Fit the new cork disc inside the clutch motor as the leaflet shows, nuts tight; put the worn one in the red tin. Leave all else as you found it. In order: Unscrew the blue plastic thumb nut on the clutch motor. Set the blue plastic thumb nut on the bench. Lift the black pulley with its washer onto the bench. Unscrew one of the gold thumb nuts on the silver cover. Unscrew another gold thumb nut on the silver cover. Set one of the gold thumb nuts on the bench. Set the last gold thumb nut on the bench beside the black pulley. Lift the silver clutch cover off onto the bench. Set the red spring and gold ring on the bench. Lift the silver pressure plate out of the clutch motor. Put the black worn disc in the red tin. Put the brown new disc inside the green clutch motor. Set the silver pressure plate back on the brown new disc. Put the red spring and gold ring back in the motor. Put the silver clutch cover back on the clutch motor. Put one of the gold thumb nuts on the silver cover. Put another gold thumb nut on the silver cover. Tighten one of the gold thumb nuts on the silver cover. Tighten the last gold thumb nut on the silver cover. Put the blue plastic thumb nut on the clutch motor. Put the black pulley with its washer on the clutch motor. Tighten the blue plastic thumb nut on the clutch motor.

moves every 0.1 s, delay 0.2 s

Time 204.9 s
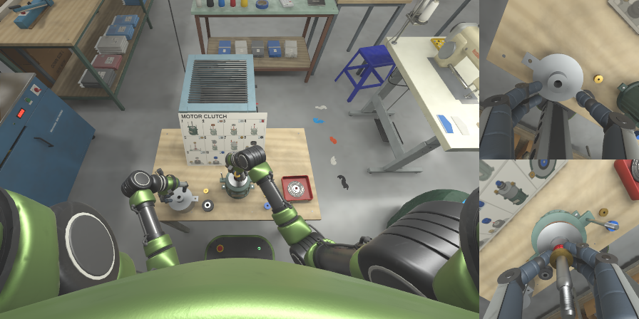C563 R496700331503600497582496443014t500484645i512515646m488515646e550653248 L428707311501600499587500550052t500535646i512466646m488466647e452651226 E500563

hold
hold
R500499499500501500500t500507498i500495499m500493498 L500508499
Rt500501500i500499500m500499500 L500516499501501501500
Rt500498500i500501500m500501500 L500523499
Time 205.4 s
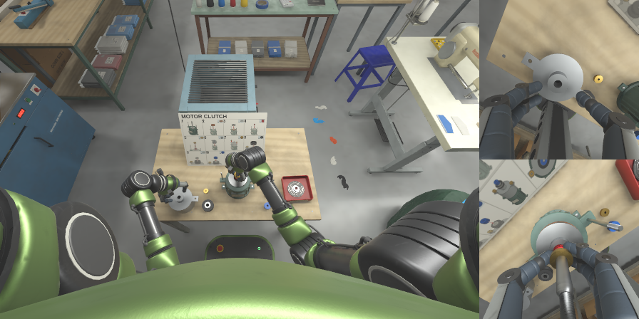C563 R496701331503600497582496443014t500484645i512515646m488515646e550653248 L428707311501600499587500550052t500535646i512466646m488466647e452651226 E500563

Rt500497500i500503500m500503500 L500525499501502501500
Rt500496499i500504499m500503499 L500523499
Rt500492500i500508500m500508500 L500520499t500496500i500504500m500504500
Rt500492500i500509500m500509500 L500513499t500495500i500505500m500505500
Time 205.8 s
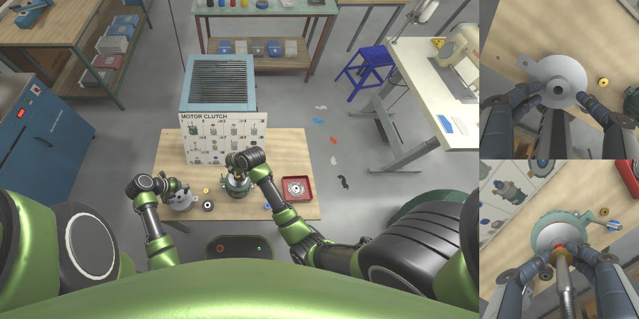C563 R496701331503600497582496442019t500481645i512518647m488518647e550653248 L428715311500600500588500548052t500535646i512466646m488466647e452651226 E500563

Rm500507500 L500507499t500495500m500505500
Ri500503500m500503500 Lt500495500i500505500m500505500
R501498499 Lt500495500i500505500m500505500
R501491499 L501500499t500495500m500505500
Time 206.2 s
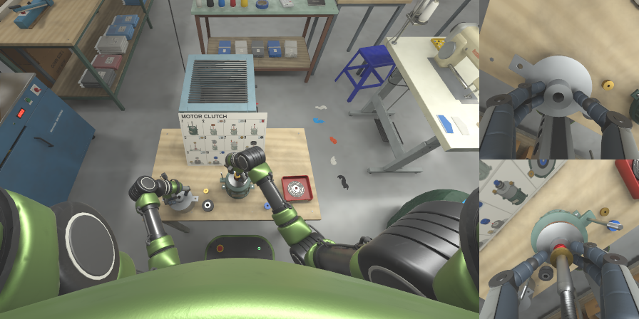C563 R495701331503600497582496442036t500473645i512526647m488526647e550653248 L428719311500600500588500548043t500530646i512471646m488470647e452652227 E500563

R501481499500499500500 Lt500495500i500504500m500505500
R500468500500497500500t500503499i500497499m500497499 Lt500499500i500499500m500501500
R500456499500494500500t500501501i500499500m500499500 Lt500488496i500509498m500509498
R501444499500492500500t500503500i500497500m500497500 Lt500476490i500519494m500518494
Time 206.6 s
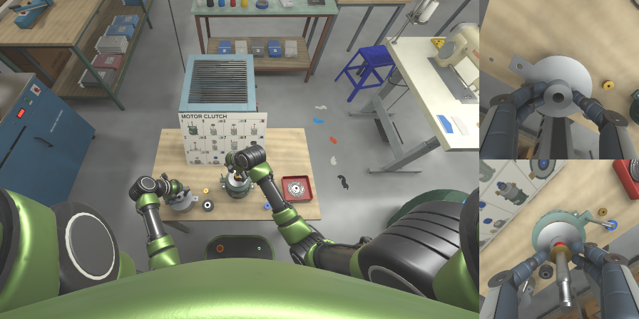C563 R496698331503600497582496443036t500473645i512526647m488526647e550653248 L428719311500600500588500548035t500526646i512474647m488474647e451652227 E500563

R503437498500490500500t500506499i500494499m500495499 Lt500468484i500526490m500526490
R510437496500489501500t500499500i500501500m500501500 Lt500470485
R520447492500488501500i500502500m500502500 Lt500470486i500527491
R536470487500488501500 Li500527490
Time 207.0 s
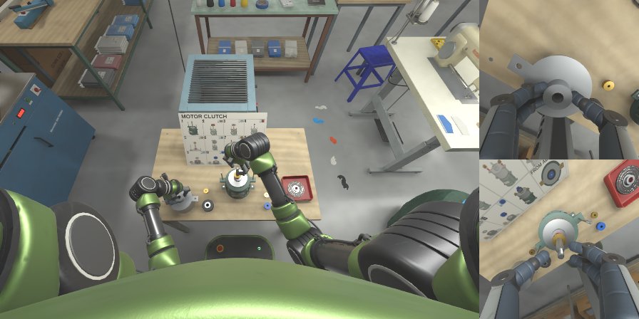C563 R496679331503600498587497450028t500477645i512522646m488522646e548653252 L428720311500600500588500548031t500523644i512475646m488476646e451651227 E500563

R550494482500489500500
R560512478500489500500
R563520477500489500500
R560529478500489501500
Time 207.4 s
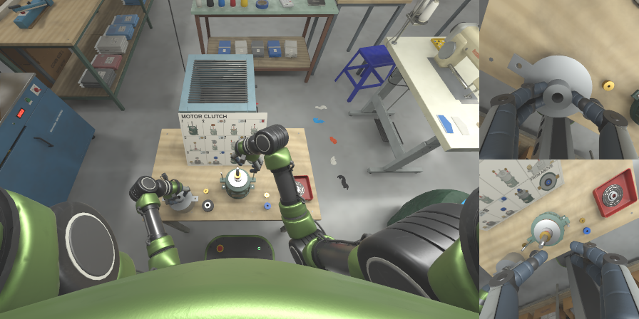C563 R508670327502600499593498462034t500474645i512525646m488525646e550653251 L428720311500600500588500548031t500523644i512475646m488476646e452651226 E500563

R553538481500488501500
R540550485500488500500
R526559490500488500500
R513566494500488500500
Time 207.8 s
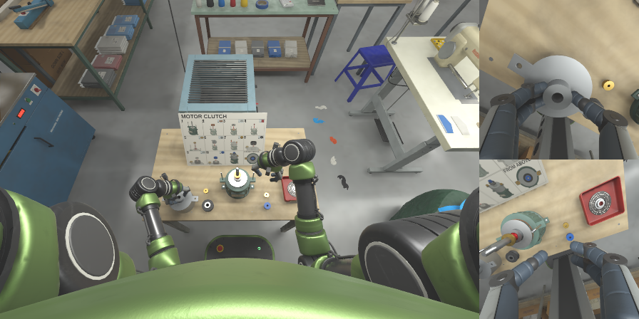C563 R527680321501600499597499475034t500474645i512525646m488525646e553653238 L428720311500600500588500548031t500523644i512475646m488476646e451652227 E500563

R506569497501489500500
R502570498501489500500
R500568498501490500500
R500560499501491501500
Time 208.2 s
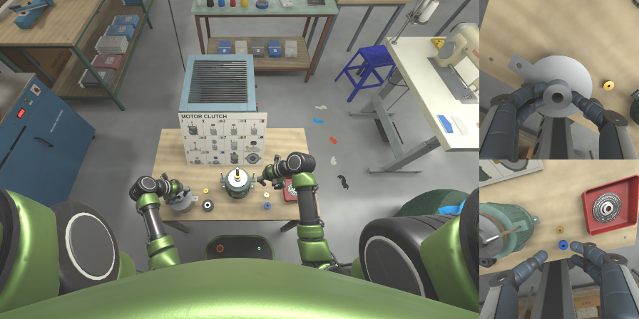C563 R532702319500600499599499488034t500474645i512525646m488525646e553653232 L428720311500600500588500548031t500523644i512475646m488476646e451652227 E500563

R500550499501493501500
R500533499501495501500
R500518499500497500500
hold
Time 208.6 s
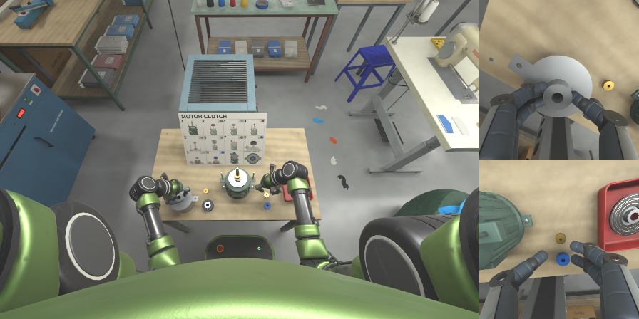C563 R532722319500600500600500498034t500474645i512525646m488525646e553653233 L428720311500600500588500548031t500523644i512475646m488476646e451652227 E500563

R500502499
R500500499
hold
hold
